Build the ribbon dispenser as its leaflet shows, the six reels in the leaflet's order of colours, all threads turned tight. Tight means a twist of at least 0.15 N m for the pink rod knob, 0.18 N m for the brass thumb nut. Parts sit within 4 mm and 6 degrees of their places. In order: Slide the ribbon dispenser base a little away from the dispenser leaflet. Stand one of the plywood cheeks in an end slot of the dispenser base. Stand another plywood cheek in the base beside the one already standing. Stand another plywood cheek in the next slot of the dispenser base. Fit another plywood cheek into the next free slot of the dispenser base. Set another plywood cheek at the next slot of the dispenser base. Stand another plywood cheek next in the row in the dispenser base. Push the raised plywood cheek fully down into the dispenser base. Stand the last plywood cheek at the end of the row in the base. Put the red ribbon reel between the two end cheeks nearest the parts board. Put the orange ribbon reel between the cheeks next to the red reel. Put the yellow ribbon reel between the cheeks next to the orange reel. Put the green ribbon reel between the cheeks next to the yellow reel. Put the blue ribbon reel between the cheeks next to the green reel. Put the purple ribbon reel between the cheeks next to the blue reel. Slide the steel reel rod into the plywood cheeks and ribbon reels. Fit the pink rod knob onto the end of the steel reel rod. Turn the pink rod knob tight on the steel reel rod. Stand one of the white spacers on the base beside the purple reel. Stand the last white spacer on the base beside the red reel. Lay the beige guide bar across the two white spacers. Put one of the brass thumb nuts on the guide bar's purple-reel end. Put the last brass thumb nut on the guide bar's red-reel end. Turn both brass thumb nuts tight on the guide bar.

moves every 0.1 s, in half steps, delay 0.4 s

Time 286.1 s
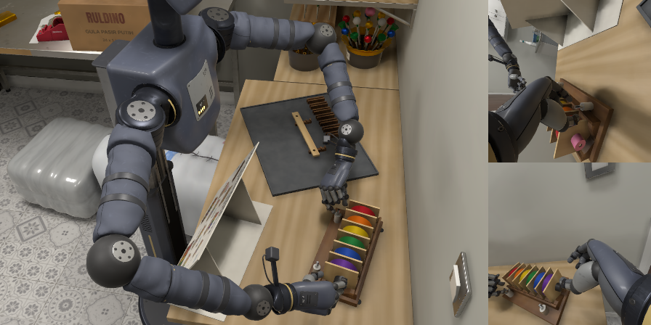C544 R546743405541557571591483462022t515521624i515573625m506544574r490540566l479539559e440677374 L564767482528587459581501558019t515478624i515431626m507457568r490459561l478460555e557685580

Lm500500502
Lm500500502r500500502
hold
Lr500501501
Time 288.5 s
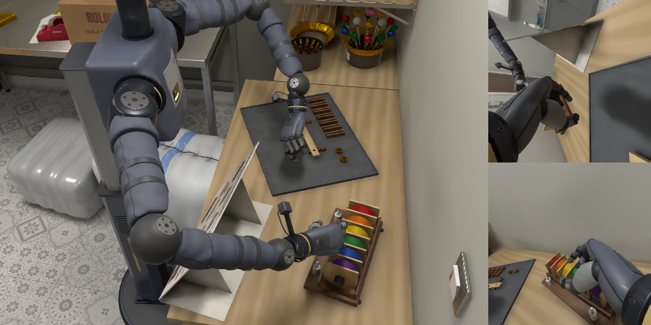C544 R553744449518558580598483491022t515521624i515573625m506544574r490540566l479539559e461677387 L539762533539587470560501580017t515476624i515431626m507457574r490460566l478461560e505680627

B501499573
B500499568
B500499562
B500499553
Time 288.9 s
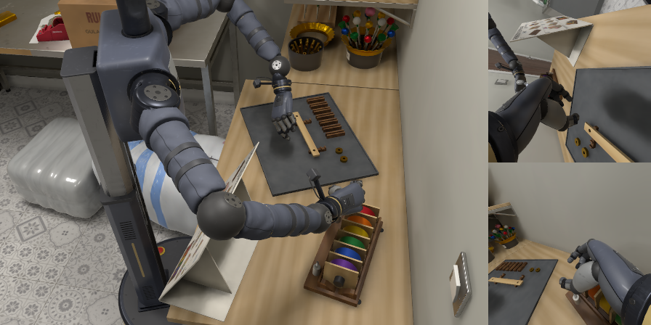C544 R566743482498558582597483515022t515521624i515573625m506544574r490540566l479539559e491677400 L532762561545587479540502592017t515476624i515431626m507457574r490460566l478461560e478680644

B500499543
R501500497 L501500497 B500499532
R501500494 L502500496 B500499521
B501499510
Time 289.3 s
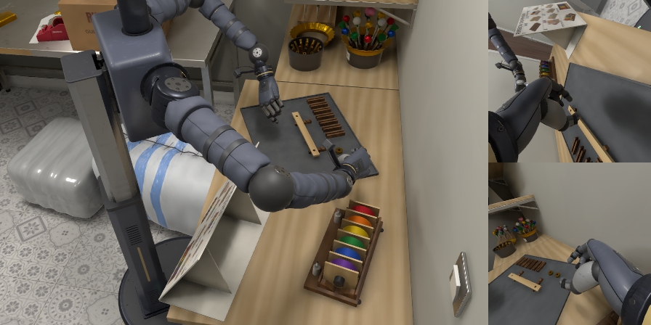C544 R571744513481558579592483534022t515521624i515573625m506544574r490540566l479539559e515677417 L522762583548587489520502598017t515476624i515431626m507457574r490460566l478461560e452680653

R500500496500502500500 L501500497
hold
hold
hold
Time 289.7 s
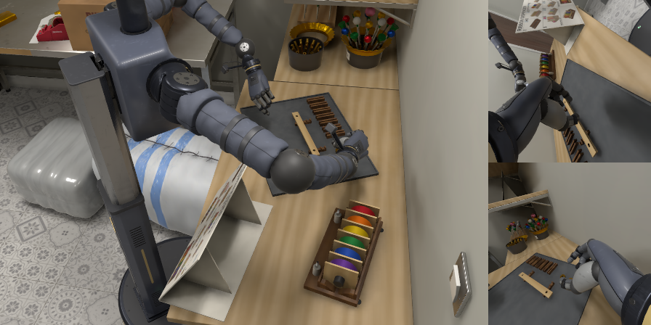C544 R571743528473558577588483544022t515521624i515573625m506544574r490540566l479539559e525677427 L515762593549587494510502599017t515476624i515431626m507457574r490460566l478461560e438680655

hold
E488499
E464496
E431493
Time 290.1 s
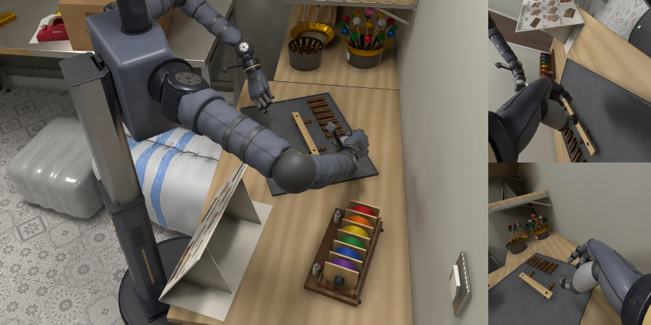C544 R571743528473558577588483543022t515521624i515573625m506544574r490540566l479539559e525677427 L515762593549587494509501600017t515476624i515431626m507457574r490460566l478461560e438680655

E398489
E372487
E355485
E351484
E358485
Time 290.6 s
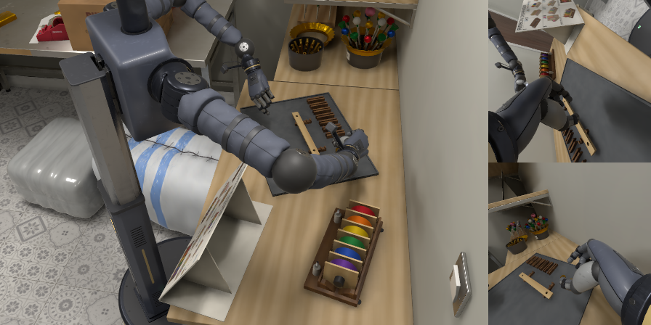C544 R571744528473558577588483543022t515521624i515573625m506544574r490540566l479539559e525677427 L515762593549587494509501600017t515476624i515431626m507457574r490460566l478461560e438680655

E377487
E406490
E442494
hold
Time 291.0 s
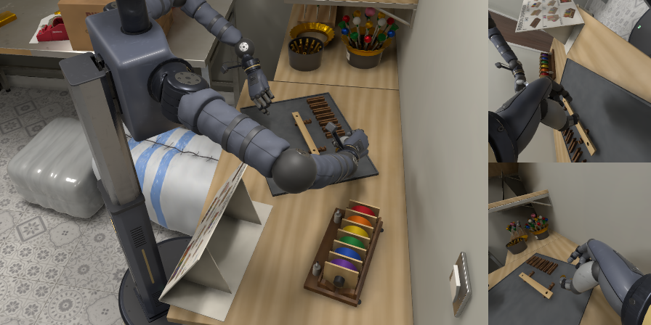C544 R571744528473558577588483543022t515521624i515573625m506544574r490540566l479539559e525677427 L515762593549587494509501600017t515476624i515431626m507457574r490460566l478461560e438680655

hold
hold
hold
hold
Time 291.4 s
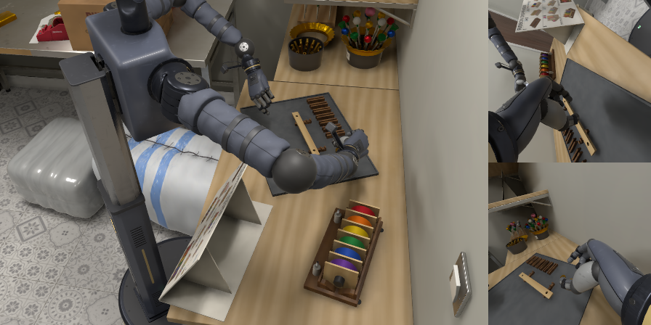C544 R571744528473558577588483543022t515521624i515573625m506544574r490540566l479539559e525677427 L515762593549587494509501600017t515476624i515431626m507457574r490460566l478461560e438680655

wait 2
R500498502502500502500
R499494506505502507500
R496490513510506515500
R495482519516510524500
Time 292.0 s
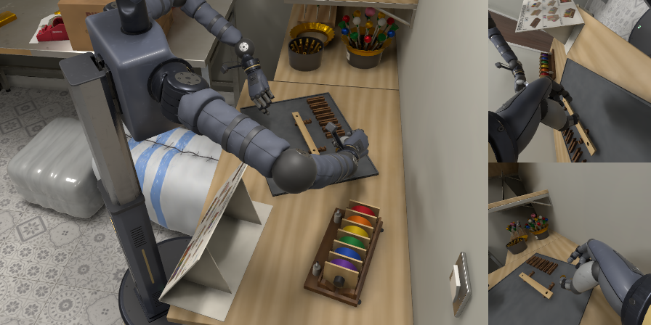C544 R571744528473558577588483543022t515521624i515573625m506544574r490540566l479539559e525677427 L515762593549587494509501600017t515476624i515431626m507457574r490460566l478461560e438680655

R493478523523512535500
R494470529529514544500
R497466533534516552500
R499460535539520561500
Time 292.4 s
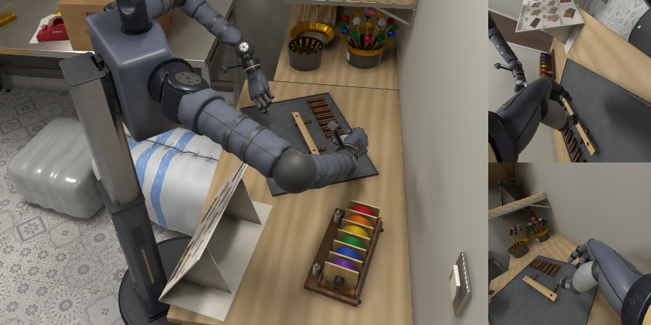C544 R571742530472551581591487540022t515521624i515573625m506544574r490540566l479539559e525677428 L515762593549587494509501600017t515476624i515431626m507457574r490460566l478461560e438680655

R503458532545522570500e501520506
R506456529550522578500e501524508
R512458527555522585500e504524512
R519462521560524590500e504526514
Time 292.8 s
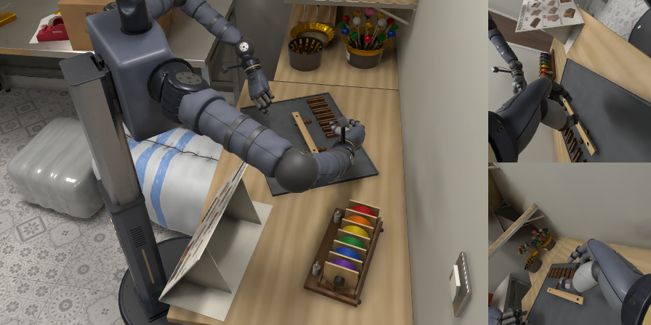C544 R570734537469521592595512529022t515521624i515573625m506544574r490540566l479539559e526679429 L515762593549587494509501600017t515476624i515431626m507457574r490460566l478461560e438680655

R526468514565526598500e502528512
R529478508567526603500e500530512
R533492501572524609500e500530512
R532510495575524610500e498532512
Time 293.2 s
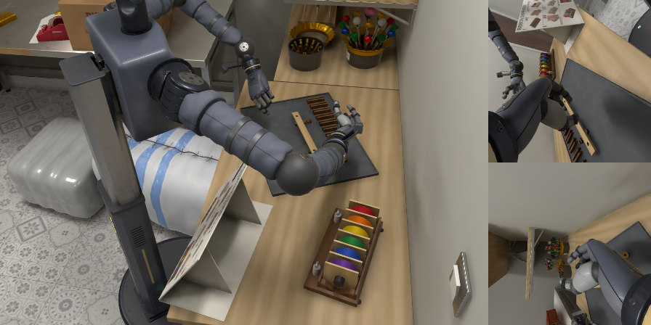C544 R573723543487471595579555528022t515521624i515573625m506544574r490540566l479539559e527683431 L515762593549587494509501600017t515476624i515431626m507457574r490460566l478461560e438680655

R529526490577526614500
R522540487581528616500
R514554486583532613500
R508558487580534610500
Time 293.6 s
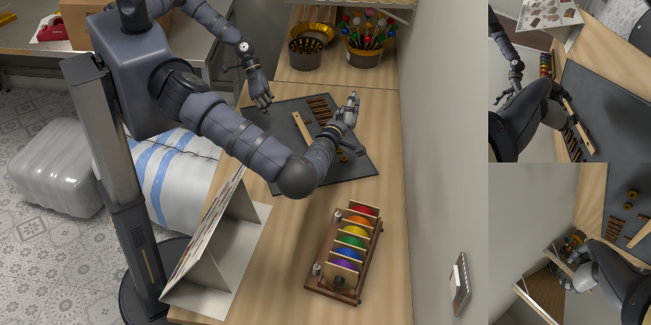C544 R581718543542438567530579554022t515521624i515573625m506544574r490540566l479539559e527689434 L515762593549587494509501600017t515476624i515431626m507457574r490460566l478461560e438680655

R505558489580534606500
R497556494579536600500e497520510
R488558498576538596500e500518512
R479556505574540592500e497518510
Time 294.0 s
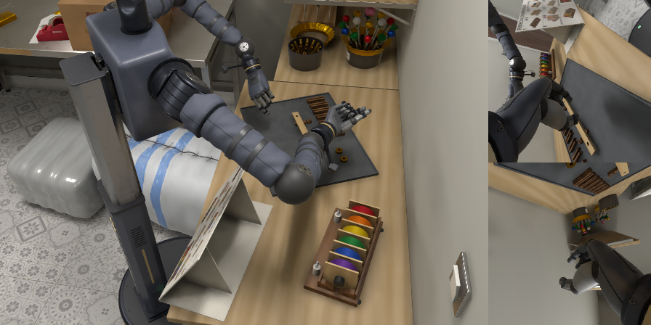C544 R588729539593472521492541591022t515521624i515573625m506544574r490540566l479539559e526697437 L515762593549587494509501600017t515476624i515431626m507457574r490460566l478461560e438680655

R469552509569540589500e495518511
R462546514565540586500e495516509
R456542516560542580500e497516508
R454534519555542575500e497516508
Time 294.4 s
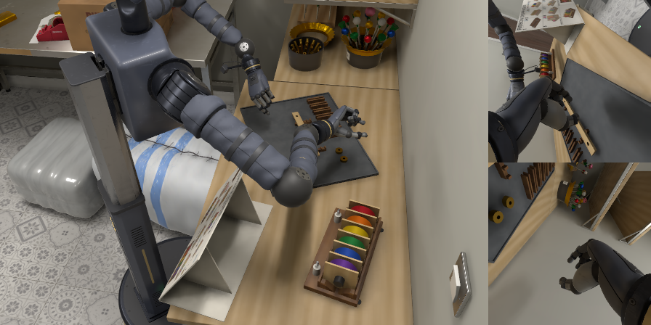C544 R587744537592539498510482598022t515521624i515573625m506544574r490540566l479539559e525701439 L515762593549587494509501600017t515476624i515431626m507457574r490460566l478461560e438680655

R452528519548540570500e495516507
R454522519544536564500e495514507
R456516518537534557500e497510507
R460512518532532552500e497510507
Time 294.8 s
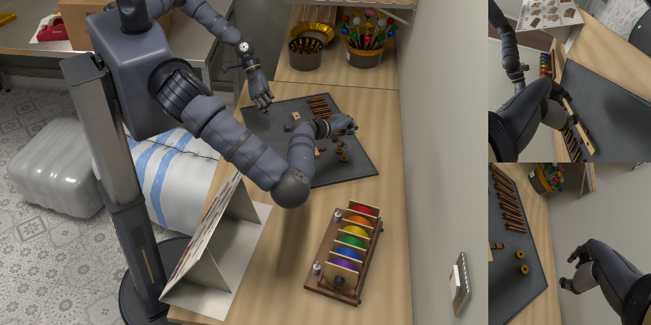C544 R577755540552585506556461573022t515521624i515573625m506544574r490540566l479539559e524705441 L515762593549587494509501600017t515476624i515431626m507457574r490460566l478461560e438680655

R464508515527528545500e497510507
R469504512520524538500e499508504
R475502512514518530500e499506504
R483502509511514523500e498504502
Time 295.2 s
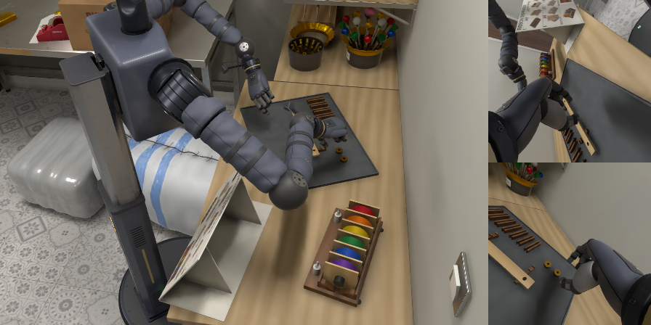C544 R565760545514596526587476543022t515521624i515573625m506544574r490540566l479539559e523708442 L515762593549587494509501600017t515476624i515431626m507457574r490460566l478461560e438680655

R489502506508508515500
R494500503503504508500
R498500500
R500500500500500500500
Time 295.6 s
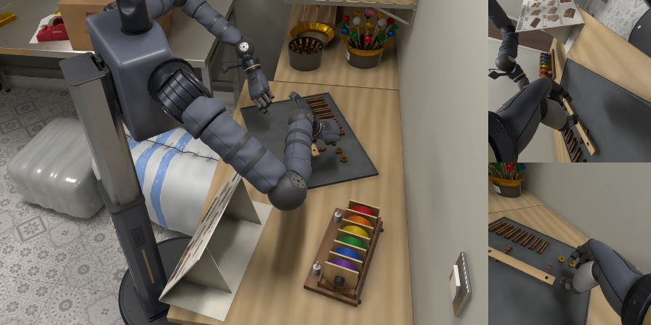C544 R559761548494592539596495526022t515521624i515573625m506544574r490540566l479539559e523710443 L515762593549587494509501600017t515476624i515431626m507457574r490460566l478461560e438680655

hold
hold
hold
hold
R498498500
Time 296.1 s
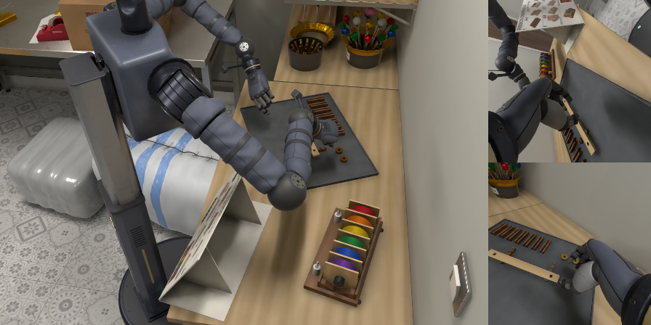C544 R558761549490591541597500523022t515521624i515573625m506544574r490540566l479539559e523711444 L515762593549587494509501600017t515476624i515431626m507457574r490460566l478461560e438680655

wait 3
R498518498t500505500i500495500
R498540498
R498562500t500505500i500495500
R500572500t500504500i500495500
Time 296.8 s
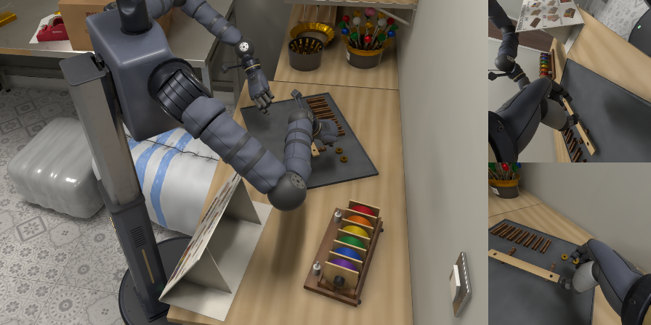C544 R557761549491591541597500523022t515521624i515573625m506544574r490540566l479539559e523710444 L515762593549587494509501600017t515476624i515431626m507457574r490460566l478461560e438680655

R500566500t500504500i500495500
R500550498t500504500i500495500
R498526498t499504500i500495500
R500508500t499504500i500494500
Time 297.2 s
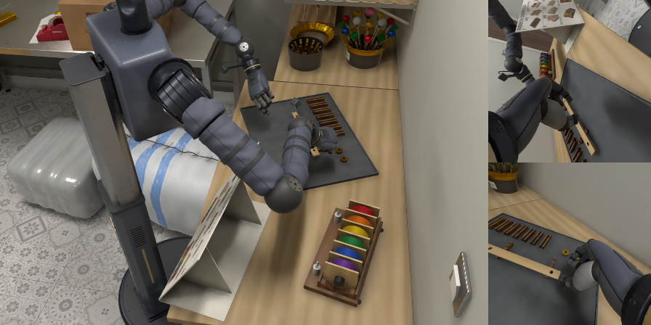C544 R557770549490591541597500523015t515526624i516568626m506544574r490540566l479539559e521714444 L515762593549587494509501600017t515476624i515431626m507457574r490460566l478461560e438680655

R500500500t499504500i500494500
Rt500505500i500494500
Rt500505500i501494500
Rt500505500i501494500
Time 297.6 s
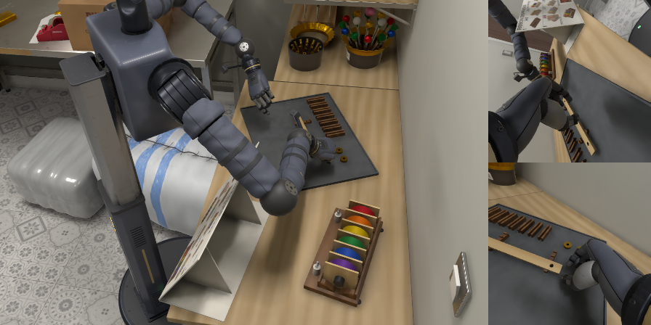C544 R557779549490591541597500523007t515531624i516562626m506544574r490540566l479539559e518718446 L515762593549587494509501600017t515476624i515431626m507457574r490460566l478461560e438680655

Rt500505500i501495499
Rt500505500
hold
Rt501505498i501494498m500500499r500500499 Le488516502
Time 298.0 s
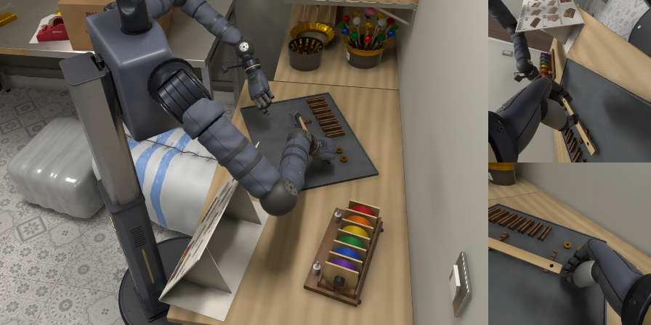C544 R557779549491591541597500523000t515536625i516555626m506544574r490540566l479539559e518718446 L515762593549587494509501600017t515476624i515431626m507457574r490460566l478461560e438680655

Rm500500497r500500497l500500498 Le478534501
Le474542500
Rm500500497r500500497l500500497 Le477548495
Rm500500497r500501498l500501498 L500500500e475550494
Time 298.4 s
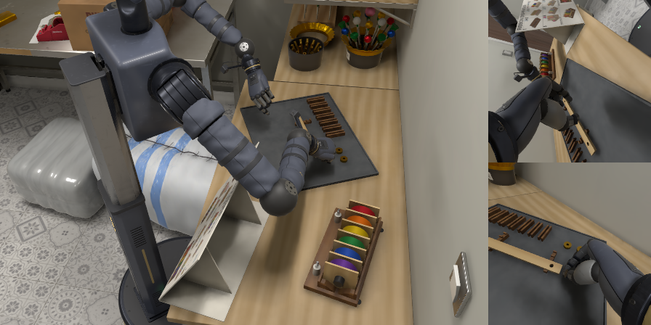C544 R557779549491591541597500523000t515540625i517552626m506544574r490540566l479539559e518718446 L515762593549587494510501600017t515476624i515431626m507457574r490460566l478461560e438680655

Rr500501498 Le477548491
Rm500500498l500501499 Le478548489
Rt500504499i500496499 Le478548487
Le480548485
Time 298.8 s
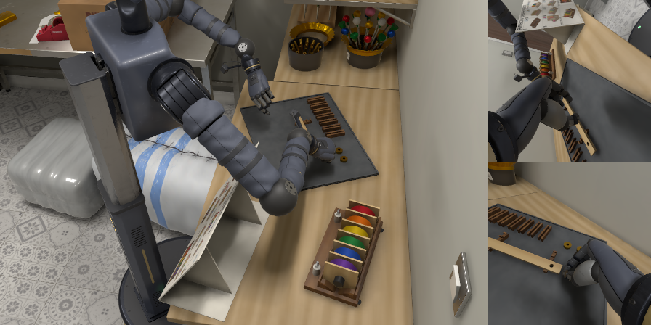C544 R557779549491591541597500523000t515539624i517551625m507544571r490540563l479539557e518718446 L515762593549587494510501600017t515476624i515431626m507457574r490460566l478461560e434689655

hold
Le495514495
hold
Ri501497499
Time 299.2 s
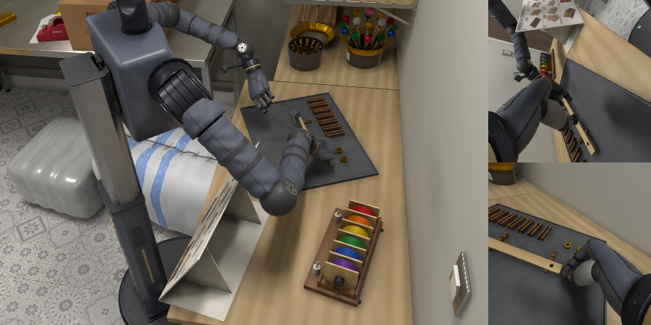C544 R557779549490591541597500523000t515539624i517551625m507544568r490541561l478540555e518718446 L515762593549587494509501600017t515476624i515431626m507457574r490460566l478461560e429699653

hold
Lt500497501i500505500
Rt500504499i500499500m500500501 L505500503496492503500t500496501
Ri500500499m500500502r499500501l501500501 L509502509493484507500t500496500i500506500
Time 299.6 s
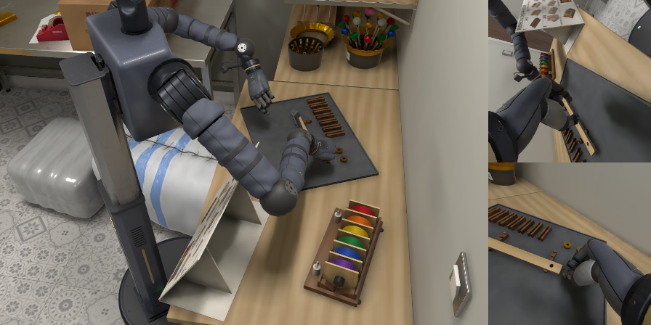C544 R557779549491591541597500523000t515539625i517550625m507544568r490541561l478540555e518718446 L515762593549587494509501600017t515476624i515431626m507457574r490460566l478461560e427704651

Ri500499499 L516504514486472512500t500494500i500506500
Rt501505498i501497499 L521504519480462517500t499494500i500506500
Rm500500499r500500499l500500499 L524506523479456519500i500506500
L525508523479454519500t500495500i501506500
Rm500500498 L525506523479452519500t500494500i501506500
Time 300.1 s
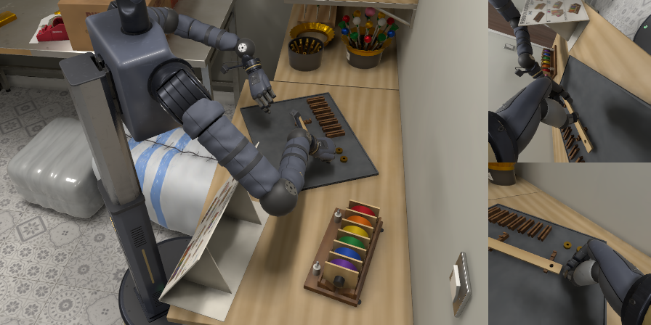C544 R557779549491591541597500523000t515539624i517551625m507544570r490541562l479540556e518718446 L517762594546588495501505600010t516472625i516436626m507457574r490460566l478461560e427704651

L526506525479452519500t500494500i501506500
L526506525479452519500t500494499i501505499e506494501
L526506525479454519500t500494499
L528506526479454519500t501495498i501506498
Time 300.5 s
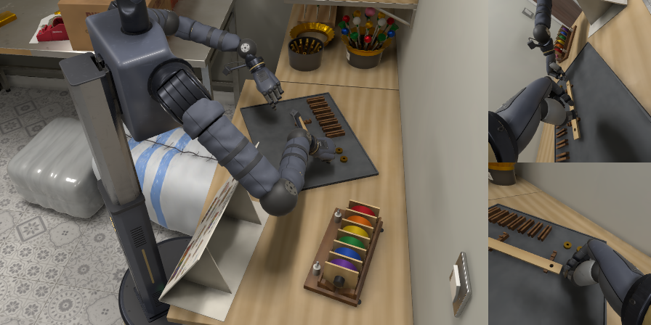C544 R557779549491591541597500523000t515540624i518551626m507544569r490541561l479540555e518718446 L521764599535593493468519593001t515466625i516443626m507457574r490460566l478461560e427705650

L526508525479454519500t501491497i501510497m500500497r500499498l501500498
L526506525479452519500t500496499i500505499r500500497l501500497
Rt500504499 L526506525479452519500m500500497
L526506525479454519500i501505499m500500497r500500497l500500497
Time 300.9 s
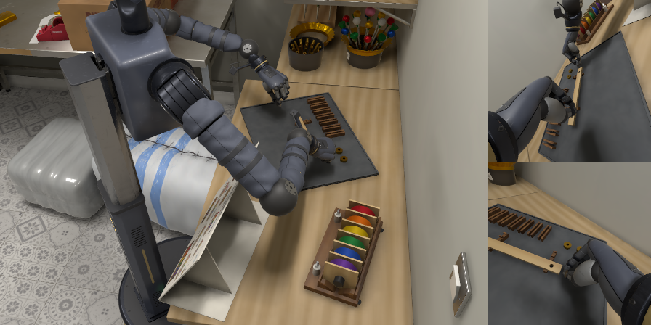C544 R557779549491591541597500523000t515540624i518551626m507544568r490541561l478540555e518718446 L527765604524596488435525572000t515460625i517448626m507457574r490460566l478461560e428705650

L524508525479454519500i501504499
L524508527479452519500t501494498r500499498l500499499e516490500
L524508525479452519500m500500499
L524508525477452522500
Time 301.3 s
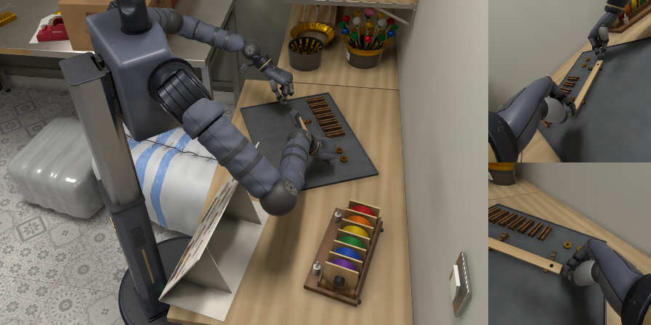C544 R557779549491591541597500523000t515540624i518551626m507544568r490541561l478540555e518718446 L532767609516597479412523541000t515461625i517450625m507457571r490460563l479461557e430704650

L524512525477454520500t500496498l500500499
L521526521482460517500
L514544516488470514500
Ri500497499 L507548509493482507500i501503499
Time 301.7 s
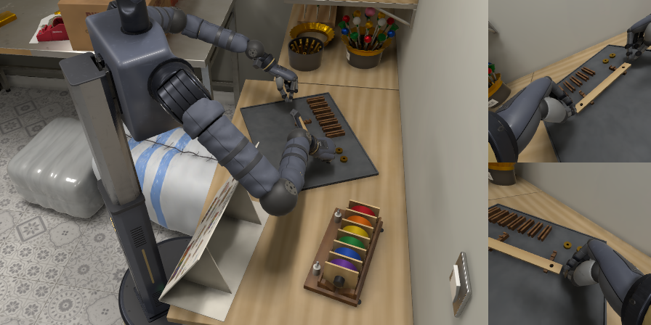C544 R557779549491591541597500523000t515540624i518551626m507544568r490541561l478540555e518718446 L537769614511594468401513506000t515460624i517449626m507457569r490459561l479460555e433703650

L503540504
Rt500503499 L500522500500498500500
hold
L500500500500500500500
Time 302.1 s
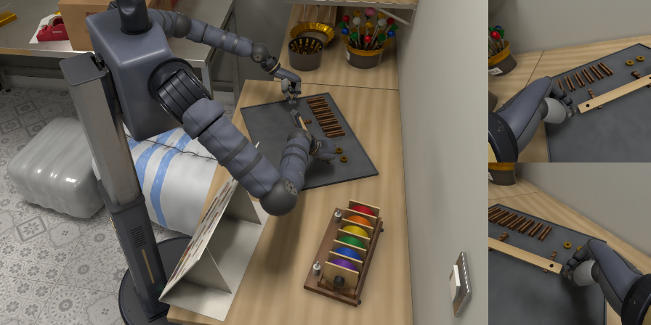C544 R557779549491591541597500523000t515540624i518551626m507544568r490541561l478540555e518718446 L541775618509591459402500479000t515461624i517449625m507457569r490459561l478460555e437706646

hold
hold
hold
L500498500
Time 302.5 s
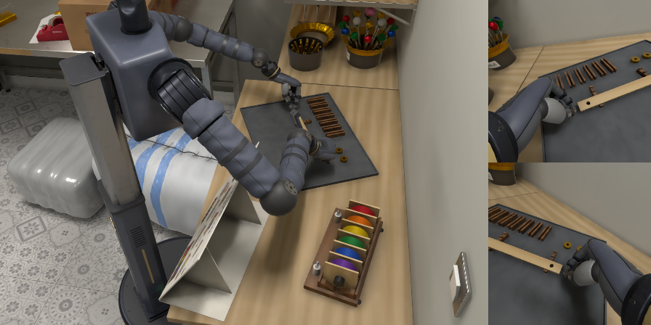C544 R557779549491591541597500523000t515540624i517551626m507544568r490541561l478540555e518718446 L541779618510591459403500477000t515460624i518449626m507457569r490459561l478460555e438709644

hold
L498498500
L498498500
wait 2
R502512502 L500512500
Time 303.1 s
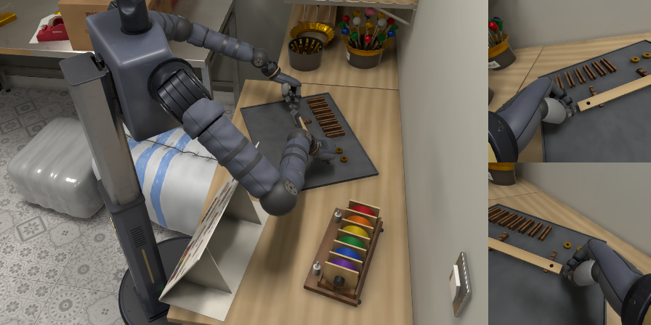C544 R557779549491591541597500523000t515540624i517551626m507544568r490541561l478540555e518718446 L541779618510591459403500477000t515460624i518449626m507457569r490459561l478460555e438709644

R502522502500500502500 L502522498t500496499
R499520506 L503522493
R499512510 L505514491
R499506510e503502510 L503508490
R497500510e505500507 L501502490
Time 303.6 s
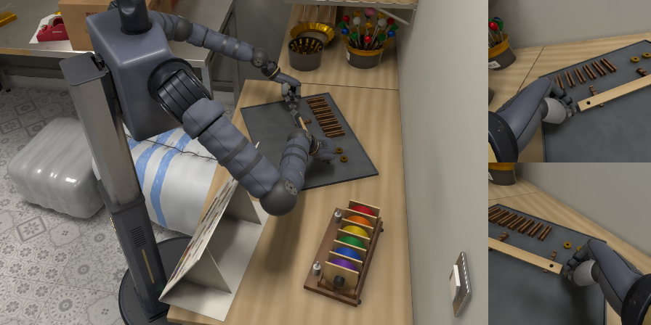C544 R557780549491591541597500523000t515540624i517551626m507544568r490541561l478540555e518719447 L541780618510591459403500477000t515460624i518449626m507457569r490459561l478460555e438709644

hold
R497496507 L501498494i500503499
R497482505 L501482496e501488508
R497464505 L501464494t500497499e498480514
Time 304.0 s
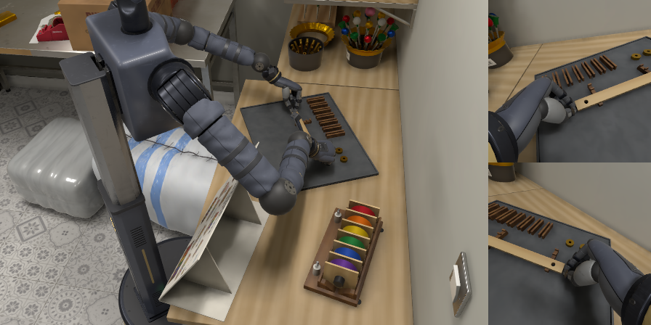C544 R557783550490591541597501523000t514540624i517551626m507544568r490541561l478540555e518720449 L542783616510591459403500477000t515460624i518449626m507457569r490459561l478460555e440711642

R497444505 L499446494
R494432503 L497434492
R490426499 L493426491
R488426498 L490424489
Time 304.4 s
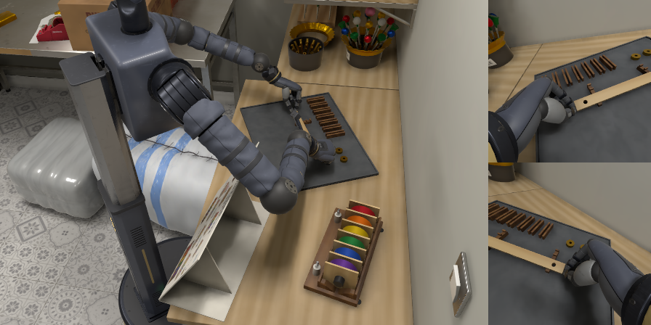C544 R557782551490591541597501523000t514540624i517551626m507544568r490541561l478540555e518720449 L542782616510591459403500477000t515460624i517449626m507457569r490459561l478460555e439710643

R481422493e513466480 L484422484
R472416490e513462476 L477416481
R465414485 L468414476
R459414482 L462414473
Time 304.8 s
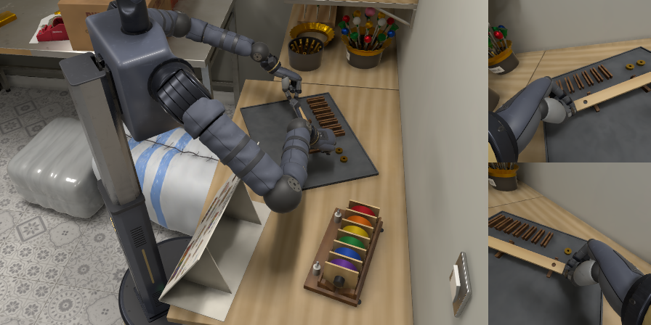C544 R556769550490591541597500523000t514540624i517551626m507544568r490541561l478540555e520715446 L541769616510591459403500477000t514460624i517449626m507457569r490459561l478460555e437705647

R457414480 L458414472e471466522
R457418480 L460418471e473462522
R465436485 L468434476
R474456490 L477454483
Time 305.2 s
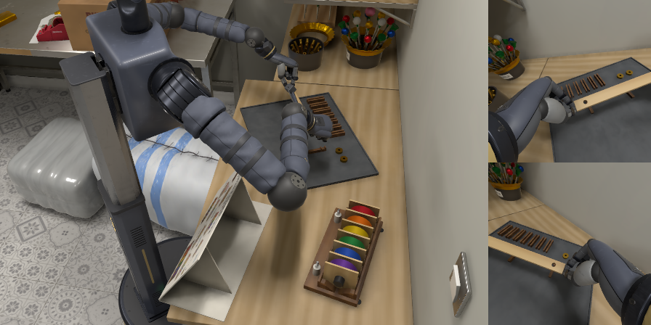C544 R552753547490591541597500522000t514540624i517551626m507544568r490541561l478540555e523708441 L536753613510591460403500477000t514460624i517449626m507457569r490459561l478460555e431698652

R486476498 L488476490
hold
hold
R498498502
